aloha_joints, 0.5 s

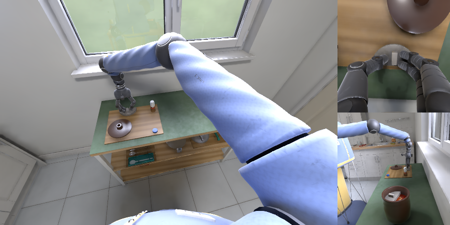R joints 97 -17 -122 52 -69 30 61, 824 281 49, -11 -2 -99, -18 98 0, 27, tips 0 -26 176, 15 25 178, -15 23 177. Torso joints 634. Camera 137 -4 711, 69 -3 -72, -4 -100 0
[1.685, -0.299, -2.121, 0.911, -1.212, 0.530, 1.066, 0.18, 0.000, -0.026, 0.176, 0.015, 0.025, 0.178, -0.015, 0.023, 0.177, 0.634]

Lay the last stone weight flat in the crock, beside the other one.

[1.682, -0.304, -2.126, 0.903, -1.215, 0.535, 1.063, 0.01, 0.000, -0.016, 0.177, 0.015, 0.015, 0.178, -0.015, 0.018, 0.179, 0.634]
